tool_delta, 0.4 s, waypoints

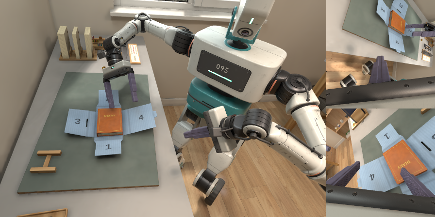R -106 597 672, 27 67 -69, -76 59 27, 128. L 152 543 472, -48 75 45, -40 -65 65, 0. Base. Camera 1504, 8 67 74, 99 -11 0

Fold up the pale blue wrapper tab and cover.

R485477498509506530500 L471536592494476514501 B500500500
